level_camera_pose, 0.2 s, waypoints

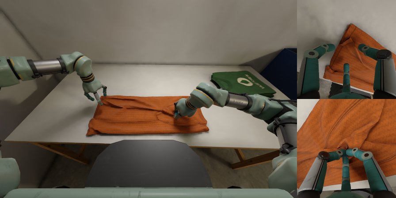R 165 484 325, -15 94 30, 42 34 -84, 1, tips 0 -9 144, 7 3 144, -8 2 144. L -303 465 416, 0 100 0, 50 0 86, 68, tips 0 42 147, 36 -21 147, -37 -21 147. Base. Head 0 48. Camera 1320, 0 75 67, 100 0 0
R541621331485594530542534416001t500500500i500500500m500500500 L424616354500600500550500586068t500500500i500500500m500500500 B500500500 E500500

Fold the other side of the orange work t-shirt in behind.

R541621331485594530542534416014t500517489i476488482m523489483 L425621354500600500550500586069i501500500m499500499
